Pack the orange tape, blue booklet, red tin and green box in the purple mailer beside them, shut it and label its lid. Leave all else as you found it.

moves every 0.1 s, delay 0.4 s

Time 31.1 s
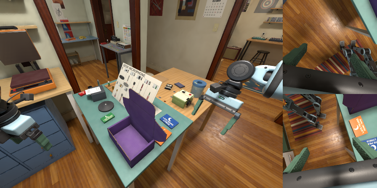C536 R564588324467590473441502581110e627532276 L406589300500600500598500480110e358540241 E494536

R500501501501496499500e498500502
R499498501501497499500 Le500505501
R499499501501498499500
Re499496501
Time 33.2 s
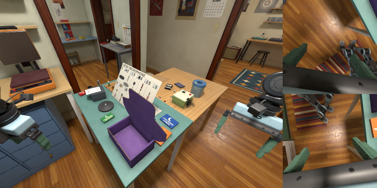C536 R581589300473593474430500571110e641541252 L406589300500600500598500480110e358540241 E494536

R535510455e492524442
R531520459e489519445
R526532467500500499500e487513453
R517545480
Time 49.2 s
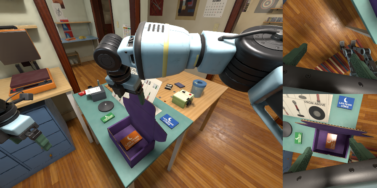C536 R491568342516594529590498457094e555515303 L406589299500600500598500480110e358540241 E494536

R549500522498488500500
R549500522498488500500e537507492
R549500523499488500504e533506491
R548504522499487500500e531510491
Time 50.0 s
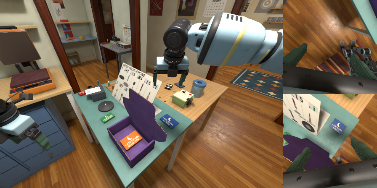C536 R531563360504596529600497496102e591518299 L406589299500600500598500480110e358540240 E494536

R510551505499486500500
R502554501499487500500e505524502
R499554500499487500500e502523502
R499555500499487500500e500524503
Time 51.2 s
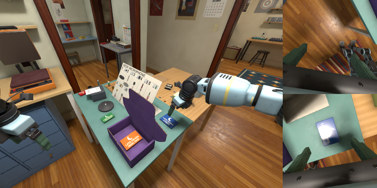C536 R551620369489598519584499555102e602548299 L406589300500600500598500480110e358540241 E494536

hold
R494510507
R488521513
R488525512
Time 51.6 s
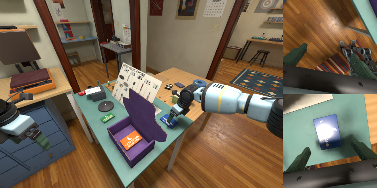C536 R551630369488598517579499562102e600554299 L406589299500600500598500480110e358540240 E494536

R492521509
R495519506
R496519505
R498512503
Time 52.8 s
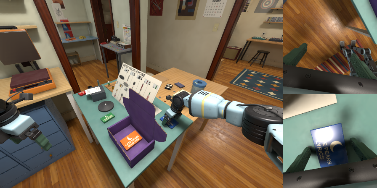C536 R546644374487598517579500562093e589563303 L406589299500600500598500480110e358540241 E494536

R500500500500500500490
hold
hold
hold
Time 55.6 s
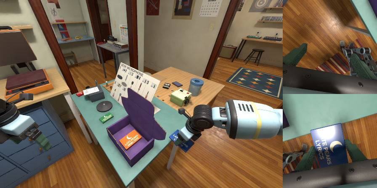C536 R551632332487598516579500561073e619551285 L406589299500600500598500480110e357540240 E494536

B492520478
B495512486
hold
B500502498
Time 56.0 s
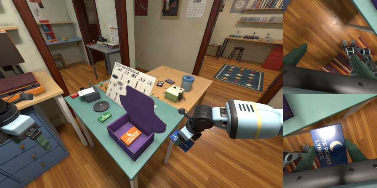C536 R551632333488598517579500561073e620551286 L406589299500600500598500480110e358540241 E494536

B501504496
B501508492
B500511489
B500514486
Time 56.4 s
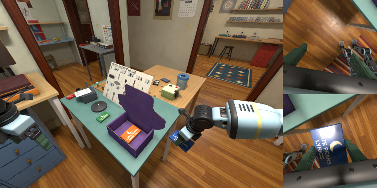C536 R551632333488598517579500561073e620551286 L406589299500600500598500480110e358540241 E494536

B501517482
B502520480
B502522477
B502525475
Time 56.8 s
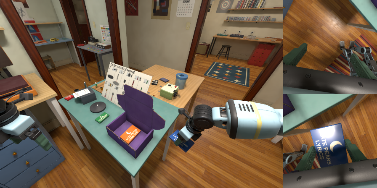C536 R551632333488598517579500561073e620551285 L406589299500600500598500480110e358540240 E494536

B502527472
B502529470
B503531468
B503533466
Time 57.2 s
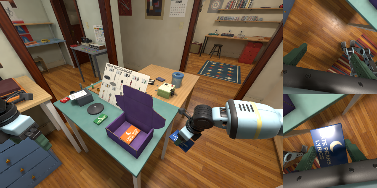C536 R551632333487598517579500561073e619551286 L406589299500600500598500480110e358540240 E494536

B503535465
B503536463
B504537462
B504538460
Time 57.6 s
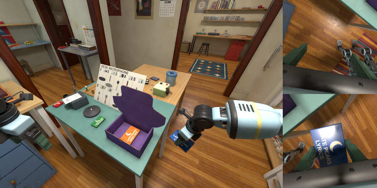C536 R551632333487598517579500561073e619551286 L406589299500600500598500480110e357540241 E494536

B504539460
B504540459
B504540459
B503540459
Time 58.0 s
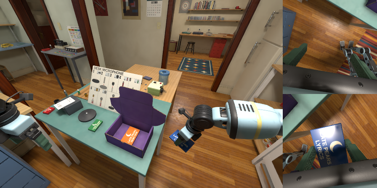C536 R551632333488598517579500561073e619551286 L406589299500600500598500480110e358540241 E494536

B503540459
B504540459
B504539460
B504538461
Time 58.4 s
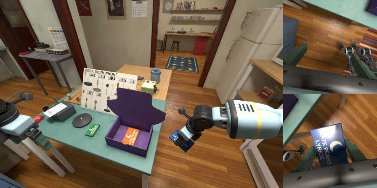C536 R551632333488598517579500561073e620551286 L406589299500600500598500480110e358540241 E494536

B504537462
B503535463
B503534464
B503533466
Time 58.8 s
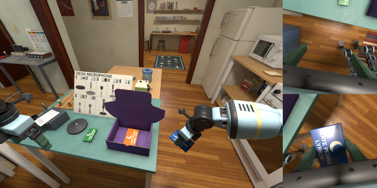C536 R551632333488598517579500561073e619551284 L406589299500600500598500480110e356540243 E494536

B503531469
B502529471
B502526473
B502524475
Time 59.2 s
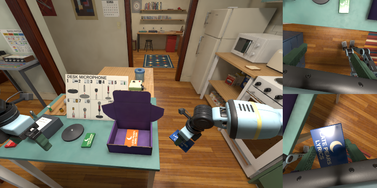C536 R551632333488598517579500561073e620551286 L406589299500600500598500480110e358540241 E494536

B502522477
B501519480
B501516484
B501513487
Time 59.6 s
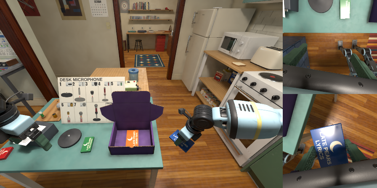C536 R551632333488598517579500561073e620551286 L406589299500600500598500480110e358540241 E494536

B501510489
B501507492
B500505495
hold
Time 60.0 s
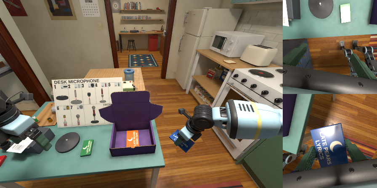C536 R551632333488598517579500561073e620551286 L406589299500600500598500480110e358540241 E494536

hold
hold
hold
hold
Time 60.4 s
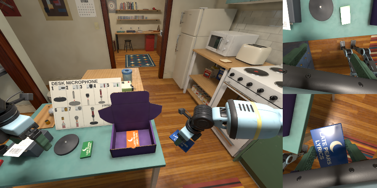C536 R551632333488598517579500561073e620551285 L406589299500600500598500480110e358540240 E494536

hold
hold
hold
E504501
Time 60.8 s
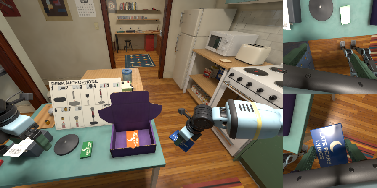C536 R551632333488598517579500561073e619551286 L406589299500600500598500480110e358540240 E494536

E523503
E554508
E589513
E614517
E623518
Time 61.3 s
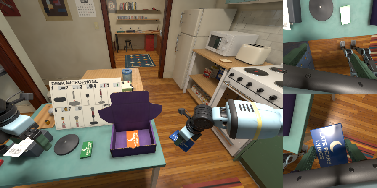C536 R551632332488598517579500561073e620551285 L406589300500600500598500480110e358540241 E495536

E613516
E587512
hold
hold
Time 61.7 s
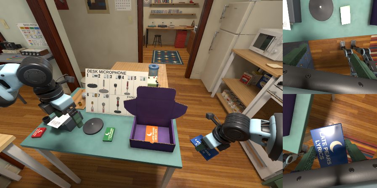C539 R586631306495598520596500528073e632550237 L439588329500600500584500445110e372539292 E516539

hold
hold
hold
hold
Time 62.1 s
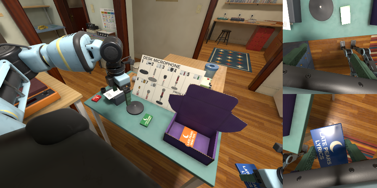C542 R607630271502598521600500492073e627549191 L477587344500600500559500419110e402538333 E536542

hold
R493492508500503500500 L488508510501497499497
R485484516500506500500 L476516521502494499492
R478478522500508500500 L466522529502492498500
R476477524500509500500 L463525533503492497495
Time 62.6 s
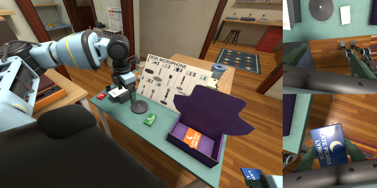C542 R608630270502598521600500491073e626549189 L479587345500600500558500419110e404537334 E537542

R475477525500509500500 L461526534504491498500
R475478527500509500500e492489535 L461525533504491498496
R474480529500510500500e490489538 L461525533503491498500
R472483529500510500500e487492539 L461526534503491498495
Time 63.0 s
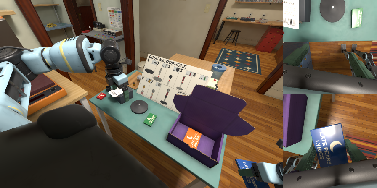C542 R601623277504598520598500481073e626548195 L469594354502600502565500424097e396540330 E537542

R471489530500510500500e485496539 L461526533503491498500
R471492531500510500500e482497539 L462525533504491497496
R470498531500510501500e479501540 L462526533504491497500
R470500532500510501500e477502538 L461525533504491498495
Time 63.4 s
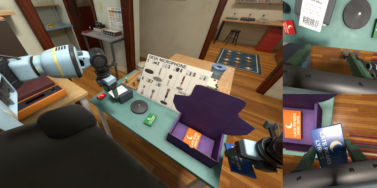C542 R590614289507598520594500467073e622543210 L452605368505600507575501433088e386544323 E537542

R470505531500510500500e474505537 L462525533503491498500
R472507529501509500500e473507534 L463524532503491498497
R476508525501508500500e476507528 L467522529503492498500
R481507520500506500500e479506523 L474518523503493498500
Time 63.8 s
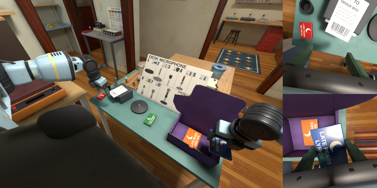C542 R578611302509598518588500453073e615542227 L436616382508599513583501444079e383545319 E537542

R489504512500503500500 L486510513
R496501504
L500500500
hold
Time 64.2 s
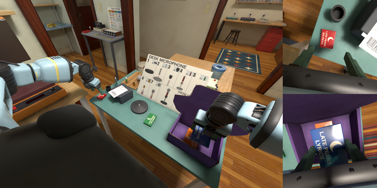C542 R567614314512598517582500442073e604545241 L420626395509598517589500455076e384546320 E537542

R500502500
R500512500500501500500
R501525500
R501533501500501500500
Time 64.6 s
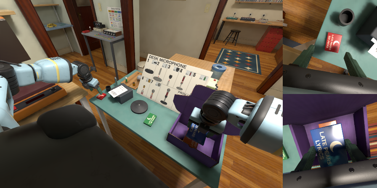C542 R564615316512598517581500441073e600546245 L418628397509598519590500457076e385547321 E537542

R501534501
R500529501e496514502
R500524500501501500500e496510501
R501519500
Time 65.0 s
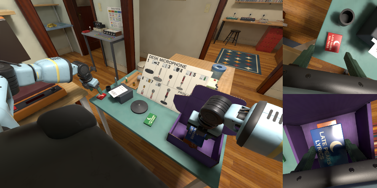C542 R565622316512598517580500440073e600549245 L418628397509598519590500457076e385547321 E537542

R500514500500500500517
R500509499
R500502500
L500499500
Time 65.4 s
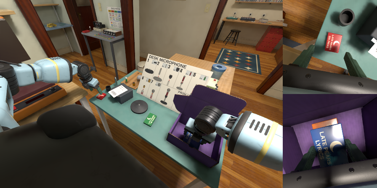C542 R565634317513598517579500439073e598556246 L418628397509598519590500457076e385547321 E537542

hold
hold
hold
L505511503
L510521505
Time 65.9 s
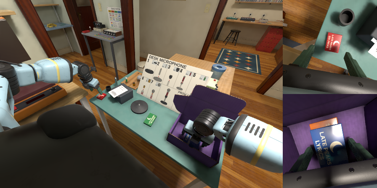C542 R565637317513598517580500439090e597559246 L418628397509598519590500457076e385547321 E537542

L510524505
L507521505
L505520504
L503518503
L501512502
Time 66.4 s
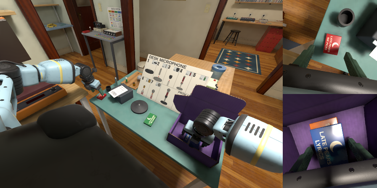C542 R565637317513598517580500439090e597559246 L420632398509598519590500457076e388548324 E537542

hold
hold
L500499500500499500460
L500499500500499500460
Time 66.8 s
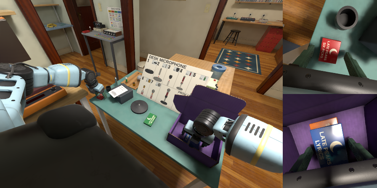C542 R565637317513598517580500439090e597559246 L423641400509598519590500457076e393552327 E537542

L500500500500500500460
L500500500500501500460
L500500500500500500490
L500500500500500500490
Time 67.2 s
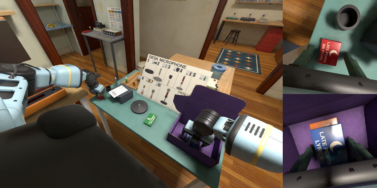C542 R565637317513598517580500439090e597559246 L423642400509598519591500457069e393552327 E537542

L500500500500500500490
hold
hold
hold
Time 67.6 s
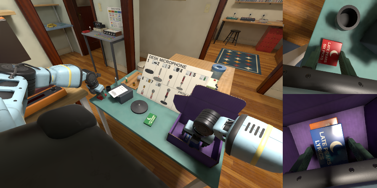C542 R565637317513598517580500439090e597559246 L423642400509598519590500457045e393552327 E537542

hold
R500483500 L498485497
R500466500 L497469495
R502453498 L497457494
R506453494500500500504e512472493 L499455494500501500500
R520463485e520475483 L508455492500502500500
R534480475499500500503e528485471 L519461488499502500500
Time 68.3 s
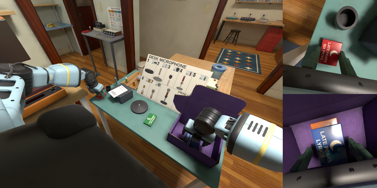C542 R565633316513598517580500439090e598557245 L422638399509598519590500457045e391551326 E537542

R542492469e531493462 L533476481499502500500
R544499467500500500504e529496459 L544491475
R544500467500500500500e526497458 L548499473500502500500
R544501467499500500503e523498457 L548501473
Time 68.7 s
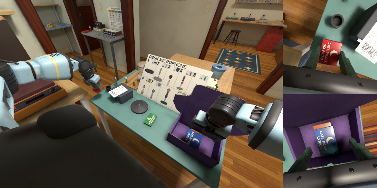C542 R571615312513598517579500439097e604546241 L424619396509598519590500456045e385546320 E537542

R544500468e520498456 L548501473500502499500
R544500468500500500504e517498456 L548500472499502499500
R544501467e514499456 L547501471499503499500e517498514
R543500468e511499457 L547500472
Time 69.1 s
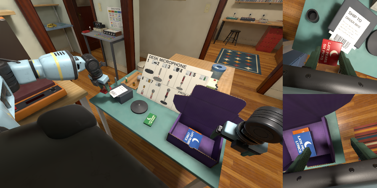C542 R589614298513598517580500439104e616544224 L442615386509598519589501453045e385545321 E537542

R538499472e508499462 L548499473500502500500
R531501477e505500471 L548501471499502500500
R518500487 L547500472499502499500
L547499472499502499500
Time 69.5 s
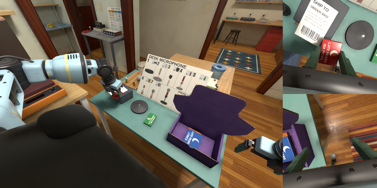C542 R608614284512598517580500440108e624544205 L462615374510598518587500451045e391546326 E537542

L547501472500502500500e538499518
L547500472500502500500e541498517
L548500472500502500500e543499515
L547501472499502500500e545502513
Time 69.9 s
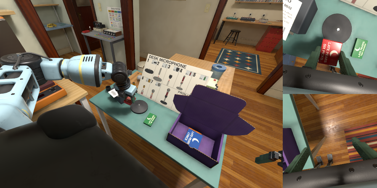C542 R619614275512598517580500440108e626543193 L482614362511598518586500449045e402545334 E537542

L547499472499502499500e546501510
L547500472499502499500e548502507
L548499472500502499500e550502504
L547500471500502500500e551503501
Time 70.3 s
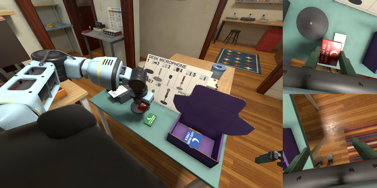C542 R619614276512598516580500440108e626543193 L502615351511598518584500446045e419546341 E537542

L547500471500502500500e551502498
R500500500 L546500472500502499500e550502494
L546500472500502499500e549503491
L547499472500502500500e550503488
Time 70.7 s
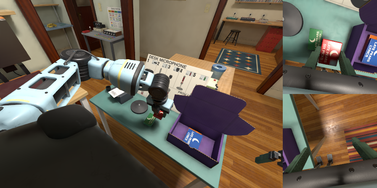C542 R619614276512598516580500440108e626543193 L525615337512598517583500444045e446547344 E537542

L546500472500502500500e549503484
L546499472500502499500e546503481
L540499475500502499500e540502481
L531501480499502500500
